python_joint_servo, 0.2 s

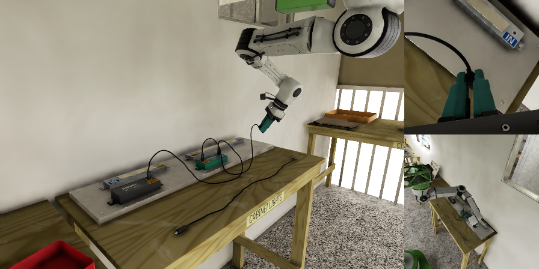R joints 13 91 115 86 -64 -79 27, 736 -376 131, 51 10 -86, 63 -73 28, 11. Torso joints 554. Base. Camera 245 740 416, 59 -77 -26, -79 -61 0
arm.servo_j([0.234, 1.595, 2.008, 1.505, -1.109, -1.372, 0.472])
arm.gripper.move(0.011)
torso.move(0.554)
base.move(0.000, 0.000, 0.000)

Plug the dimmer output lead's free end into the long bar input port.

arm.servo_j([0.286, 1.605, 2.062, 1.441, -1.043, -1.395, 0.564])
arm.gripper.move(0.000)
